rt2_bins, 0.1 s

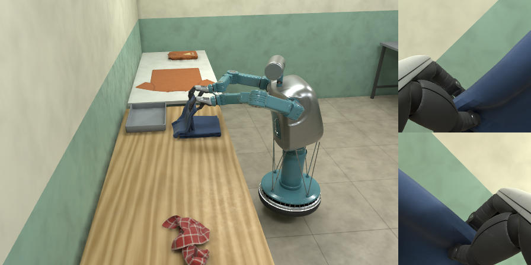R 747 -97 184, 68 -2 -73, 73 -2 68, 3, tips 15 33 125, 21 50 126, 8 51 125. L 752 95 182, 68 -2 -73, -73 2 -68, 3, tips 15 -34 124, 21 -52 126, 1 -51 126. Base. Camera 842 2009 1018, -6 -88 -46, -100 8 -2

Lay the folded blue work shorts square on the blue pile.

0 122 128 124 128 127 128 255 128 128 128 128 128 128 128 128 128 122 128 124 129 127 128 255 128 128 128 128 128 128 128 128 128 128 128 128
